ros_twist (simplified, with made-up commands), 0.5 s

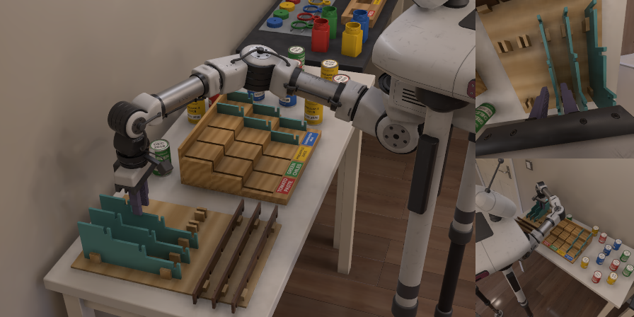R 649 440 103, 0 0 -100, -33 94 0, 24. Base. Camera -276 1234 1056, 51 -64 -57, -79 -61 -3

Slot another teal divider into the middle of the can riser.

twist: {linear: {x: 0.000, y: 0.000, z: -0.066}, angular: {x: 0.00, y: 0.00, z: 0.00}}
gripper: {position: 0.024}
cmd_vel: {linear: {x: 0.000, y: 0.000}, angular: {z: 0.000}}
